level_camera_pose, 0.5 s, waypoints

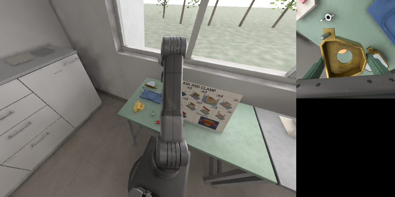R 182 585 804, 1 97 24, -91 10 -39, 95. Base. Camera 1564, 0 73 68, 100 0 0
R546646451501597524409510461095 B500500500

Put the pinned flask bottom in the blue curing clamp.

R519653434500600504443503418085
